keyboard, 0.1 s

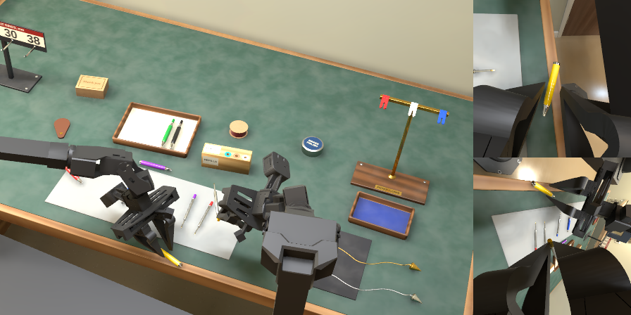R 39 1102 918, -61 65 45, -75 -65 -9, 5. L -76 1200 904, 38 87 -32, -63 -1 -78, 21. Camera 1220, 4 72 70, 100 -6 0

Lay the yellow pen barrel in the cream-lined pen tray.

R> x4 L> d1 f4
